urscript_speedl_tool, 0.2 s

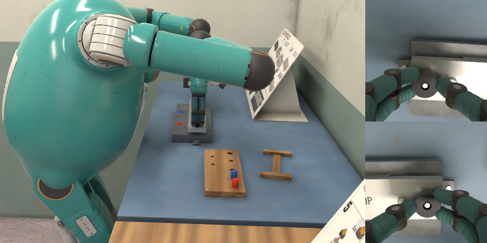R 52 465 1302, -1 100 1, 0 1 -100, 18, tips 0 -18 145, 12 17 146, -12 17 146. L 65 465 1567, 1 100 0, -3 0 -100, 19, tips 0 19 145, 12 -16 146, -12 -18 146. Base. Camera 533, 1 34 94, 100 -2 0

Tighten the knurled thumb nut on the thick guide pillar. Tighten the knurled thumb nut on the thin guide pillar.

speedl(in_tool([0.001, 0.003, 0.001, 0.05, -0.02, 2.01]), a=5) # right
rq_move(247) # right
set_thumb([0.000, 0.000, 0.000]) # right
set_index([0.000, 0.000, 0.000]) # right
set_middle([0.000, 0.000, 0.000]) # right
speedl(in_tool([0.000, 0.000, 0.000, -0.02, -0.04, 2.05]), a=5) # left
rq_move(247) # left
set_thumb([0.000, 0.000, 0.000]) # left
set_index([0.000, 0.000, 0.000]) # left
set_middle([0.000, 0.000, 0.000]) # left
set_base([0.000, 0.000, 0.00])
